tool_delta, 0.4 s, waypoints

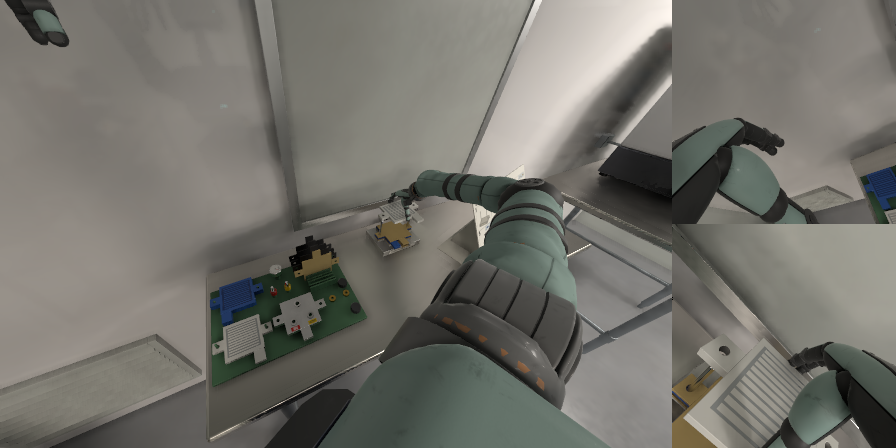R 238 528 675, -1 100 2, -40 -3 92, 81, tips 12 -18 100, 18 94 102, 3 93 103. L -259 3 268, 0 100 0, 72 0 -70, 81, tips 13 10 103, 18 -89 104, 3 -90 105. Base. Head -46 41. Camera 692, 0 66 75, 100 0 0

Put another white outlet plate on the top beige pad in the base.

R498502500500503500500t501527506i499475505m500486502 L501500500 B500500500
